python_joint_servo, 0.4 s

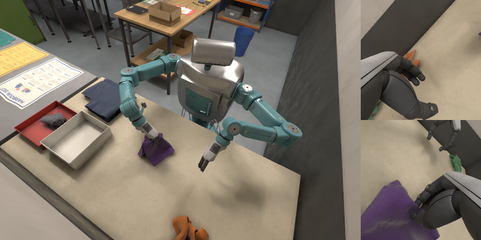R joints 107 25 -80 76 110 -70 -38, 590 -44 910, 0 -1 -100, 5 100 -1, 5, tips 17 39 123, 21 59 124, 4 60 125. L joints 110 64 -80 125 64 -77 59, 546 245 932, 8 -1 -100, -99 8 -8, 50, tips 15 -14 124, 21 -79 125, 4 -79 125. Torso joints 155. Base. Camera 923 282 1684, -55 -29 -79, -54 84 7
right.servo_j([1.865, 0.435, -1.403, 1.323, 1.927, -1.230, -0.671])
right.gripper.move(0.005)
right.move_thumb(0.017, 0.039, 0.123)
right.move_index(0.021, 0.059, 0.124)
right.move_middle(0.004, 0.060, 0.125)
left.servo_j([1.912, 1.120, -1.392, 2.189, 1.123, -1.343, 1.024])
left.gripper.move(0.050)
left.move_thumb(0.015, -0.014, 0.124)
left.move_index(0.021, -0.079, 0.125)
left.move_middle(0.004, -0.079, 0.125)
torso.move(0.155)
base.move(0.000, 0.000, 0.000)

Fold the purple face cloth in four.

right.servo_j([1.871, 0.433, -1.398, 1.320, 1.930, -1.237, -0.669])
right.gripper.move(0.000)
right.move_thumb(0.018, 0.058, 0.115)
right.move_index(0.021, 0.047, 0.120)
right.move_middle(0.004, 0.054, 0.122)
left.move_thumb(0.016, -0.014, 0.124)
left.move_middle(0.004, -0.080, 0.125)
